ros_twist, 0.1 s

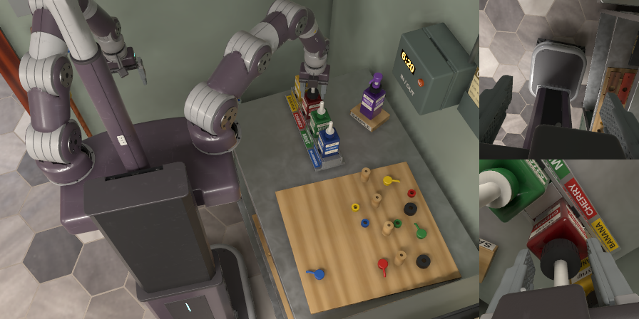R 373 -543 153, 0 0 -100, 38 92 0, 57. L 411 47 335, 0 0 -100, 0 -100 0, 94. Base. Camera -714 -186 1511, 54 -4 -84, -19 -98 -8

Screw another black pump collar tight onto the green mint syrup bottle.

right_twist: {linear: {x: -0.001, y: 0.000, z: 0.038}, angular: {x: 0.00, y: 0.00, z: 0.05}}
right_gripper: {position: 0.057}
left_twist: {linear: {x: 0.000, y: 0.000, z: 0.000}, angular: {x: 0.00, y: 0.00, z: 0.00}}
left_gripper: {position: 0.094}
cmd_vel: {linear: {x: 0.000, y: 0.000}, angular: {z: 0.00}}
